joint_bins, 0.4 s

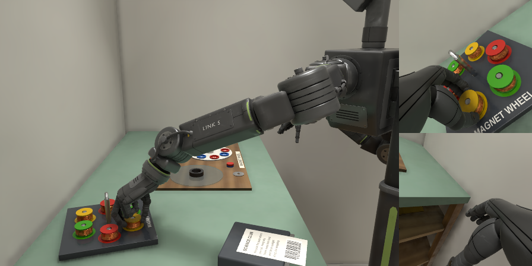R joints -10 12 -7 135 12 -72 23, 430 -146 14, 20 29 -93, 98 -5 20, 81, tips 13 -10 103, 18 89 104, 3 90 105, -11 90 102, -24 88 86. L joints 84 120 -109 91 57 -39 60, 213 734 32, 2 1 -100, -40 -92 -2, 28, tips 12 -18 104, 20 -60 105, 5 -59 105, -9 -36 47, -18 -35 43. Torso joints 712. Base. Camera -411 1044 430, 75 -61 -27, -63 -77 -1

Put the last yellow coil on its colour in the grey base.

128 128 128 128 128 128 128 255 128 128 128 128 128 128 128 128 128 128 128 128 128 128 128 128 127 127 127 128 128 128 104 126 147 133 129 116 131 128 119 131 128 128 128 128 128 128 128 128 128 128
